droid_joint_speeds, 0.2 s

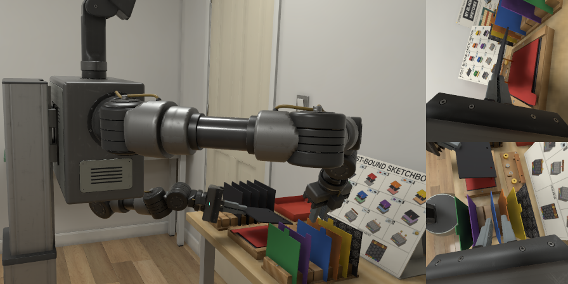R joints 92 48 -96 94 -57 15 48, 586 -248 160, 15 50 -85, 99 -1 17, 20. L joints 10 20 -54 118 21 -32 -72, 511 25 97, 85 -51 -15, -17 0 -98, 3. Torso joints 738. Base. Camera -144 -1144 544, 41 89 -17, 91 -41 3

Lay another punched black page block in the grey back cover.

[0.13, -0.42, -0.24, -1.15, -0.45, 0.83, -0.44, 0.82, -0.02, 0.00, -0.01, -0.02, 0.02, 0.06, -0.05, 1.00, -0.001, 0.000, 0.000, 0.00]
